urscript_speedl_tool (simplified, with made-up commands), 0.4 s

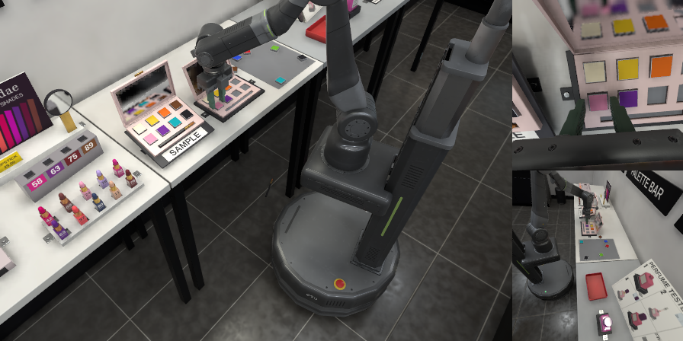R -119 814 980, 1 100 0, 65 0 76, 35. Camera 1708, 1 77 64, 100 -1 0

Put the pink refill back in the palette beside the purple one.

speedl(in_tool([-0.002, 0.000, 0.035, 0.00, 0.00, 0.00]), a=5)
rq_move(173)
